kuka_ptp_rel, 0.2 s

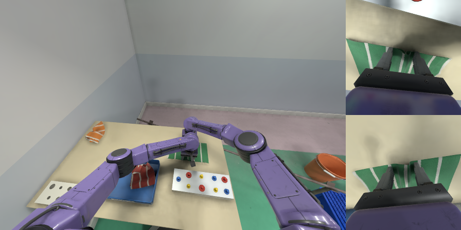R joints 83 6 58 50 -54 -70 -116, 596 -80 814, 1 0 -100, -5 -100 0, 55. L joints 59 1 96 67 -93 -97 94, 479 -73 815, 4 -1 -100, 5 100 0, 55. Torso joints 816. Base. Head 3 44. Camera 130 5 1536, 72 4 -69, 5 -100 0

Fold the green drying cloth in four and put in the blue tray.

R: PTP_REL {A1 -0.30, A2 -0.44, A3 0.23, A4 -0.94, A5 0.56, A6 -0.69, A7 -0.32}
R: GRIP(50.2)
L: PTP_REL {A1 -0.06, A2 -0.17, A3 0.08, A4 -0.46, A5 0.24, A6 0.01, A7 -0.34}
L: GRIP(49.3)
